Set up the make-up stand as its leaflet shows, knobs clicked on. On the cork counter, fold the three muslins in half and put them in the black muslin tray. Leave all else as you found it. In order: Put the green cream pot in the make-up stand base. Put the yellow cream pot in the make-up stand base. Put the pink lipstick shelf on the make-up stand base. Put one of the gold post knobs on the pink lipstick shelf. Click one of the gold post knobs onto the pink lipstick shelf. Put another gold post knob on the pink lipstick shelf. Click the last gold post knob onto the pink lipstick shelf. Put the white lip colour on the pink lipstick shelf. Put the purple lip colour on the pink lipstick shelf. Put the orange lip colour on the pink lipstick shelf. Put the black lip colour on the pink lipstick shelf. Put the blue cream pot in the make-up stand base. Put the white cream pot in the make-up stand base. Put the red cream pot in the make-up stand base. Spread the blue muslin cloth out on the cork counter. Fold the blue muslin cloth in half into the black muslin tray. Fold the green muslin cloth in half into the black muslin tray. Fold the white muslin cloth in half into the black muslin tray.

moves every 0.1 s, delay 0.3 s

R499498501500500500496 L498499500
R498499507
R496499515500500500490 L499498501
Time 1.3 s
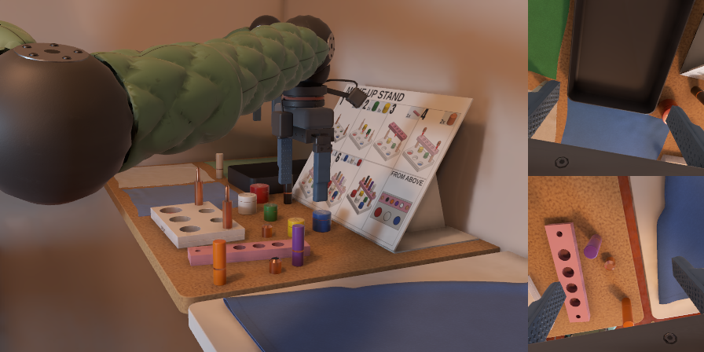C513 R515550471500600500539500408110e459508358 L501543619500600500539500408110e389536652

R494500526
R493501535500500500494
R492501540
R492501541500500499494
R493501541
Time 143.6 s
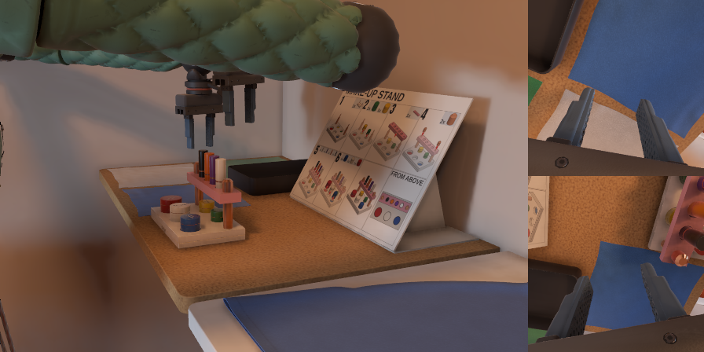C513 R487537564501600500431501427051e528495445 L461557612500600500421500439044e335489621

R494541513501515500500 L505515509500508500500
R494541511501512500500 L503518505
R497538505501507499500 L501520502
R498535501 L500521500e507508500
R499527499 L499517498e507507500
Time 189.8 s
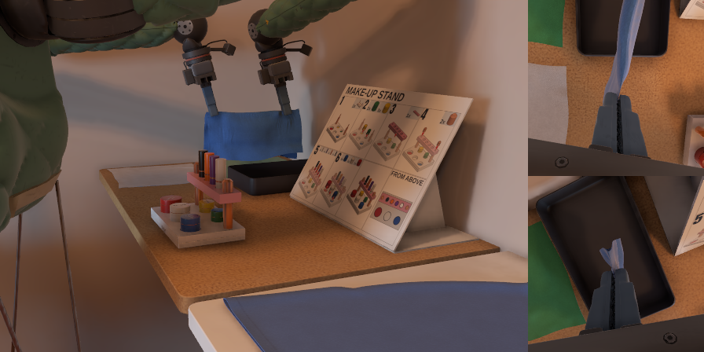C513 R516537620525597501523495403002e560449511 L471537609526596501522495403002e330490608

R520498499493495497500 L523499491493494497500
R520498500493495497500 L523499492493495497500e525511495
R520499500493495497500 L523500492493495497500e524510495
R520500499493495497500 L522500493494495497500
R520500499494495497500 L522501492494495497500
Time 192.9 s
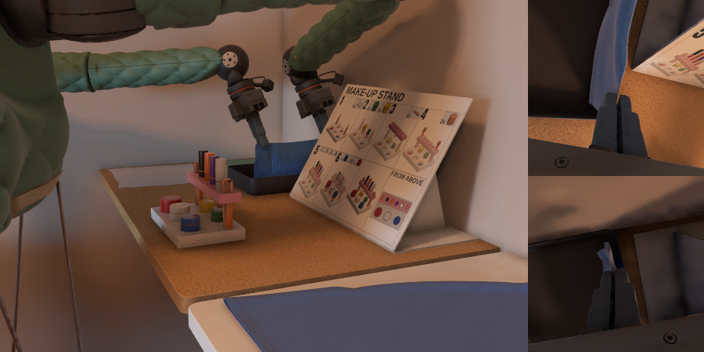C513 R542556623537591480540465415002e557459520 L500555603537591480539465415002e353510601

R493510512503500501500 L493510512504500501500
R493511512503500501500 L494511512503500501500
R493511512503500501500 L494512512503500502500
R495511511503500502500 L493512511503500502500e506502498
R494512511503499502500 L493512511504500501500e505500499
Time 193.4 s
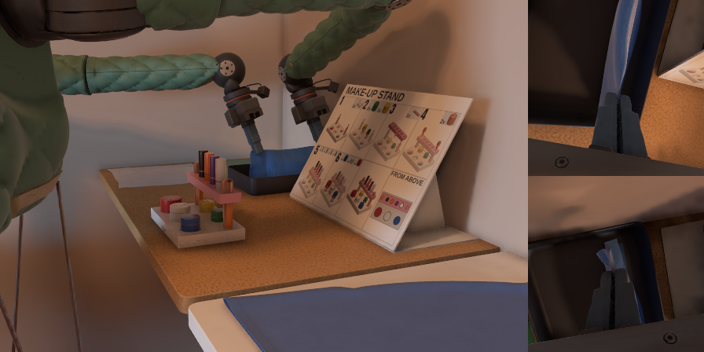C513 R539562630535593485540471413002e554462525 L497561611536592485540471413002e352510602

R494511511504499501500 L494511511504500501500e506504498
R494511511504500501500 L494512511504500501500e507506497
R494512510504500501500 L494513511503500502500
R494513509504500502500 L494512511503500502500
R494513509504500502500 L495512509504500501500
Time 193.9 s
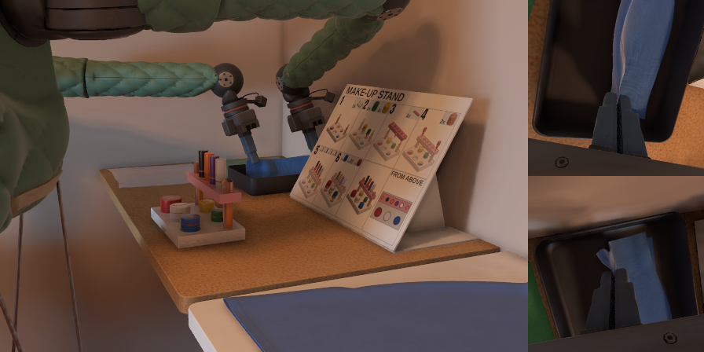C513 R536569637532594490541477412002e552467529 L494568617533594491540477411002e351510602

R495511509503500501500 L495511508504499501500
R495509508503500501500 L495511508503499501500
R496507506 L496508506502500501500
R497505503 L497505503
R498502501501500500500 L498501501
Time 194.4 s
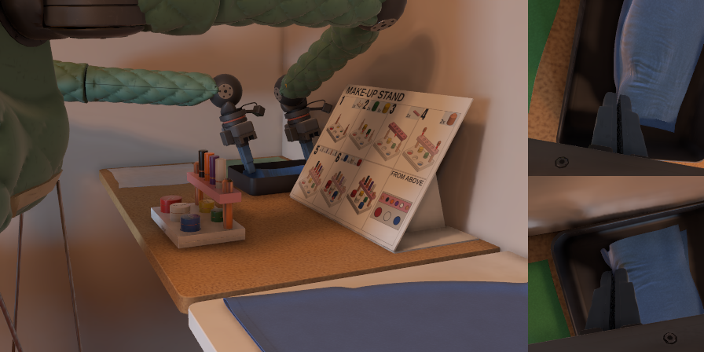C513 R534577642529595496541483410002e550471532 L492576623530595497541484410002e351512601

hold
hold
L499499499
R499498499500500500516 L499499499500500500516
hold
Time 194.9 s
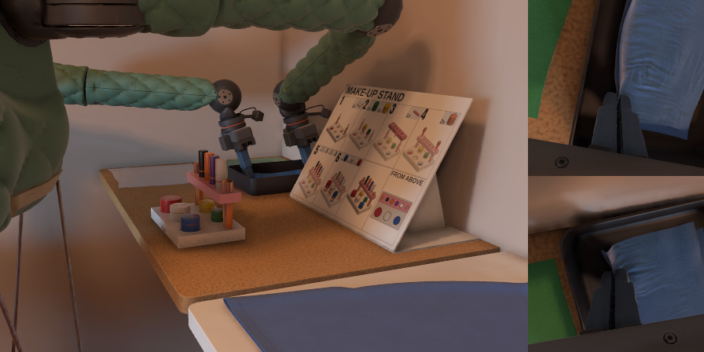C513 R533580644529596498541486410002e549473533 L491579625529596498541486410002e351512601

hold
hold
hold
hold
hold
